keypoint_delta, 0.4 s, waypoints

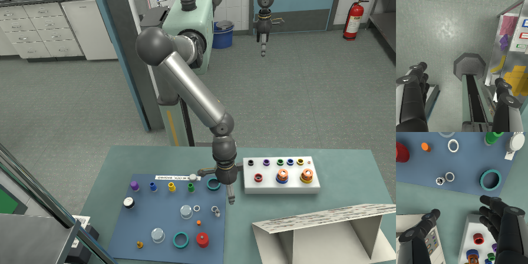R 8 845 534, 1 100 2, -15 -2 99, 77, tips 0 -53 146, 23 42 147, 0 42 147, -23 42 147. L 255 710 1289, 0 100 0, -14 0 -99, 126, tips 0 76 145, 23 -74 147, 0 -74 147, -23 -74 147. Base. Camera 945, -9 71 70, 99 12 0

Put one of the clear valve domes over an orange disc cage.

R388512470505499521493501479t500512500i500495500m500493500r500493500 L500500500500500499500500499 B500500500
